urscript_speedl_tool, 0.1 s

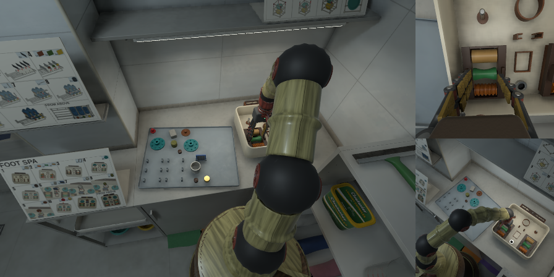R 263 818 633, 0 100 0, 99 0 15, 60. Base. Camera 1738, 0 81 59, 100 0 0

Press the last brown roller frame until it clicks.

speedl(in_tool([-0.003, 0.006, 0.000, 0.00, 0.00, 0.00]), a=5)
rq_move(110)
set_base([0.000, 0.000, 0.00])
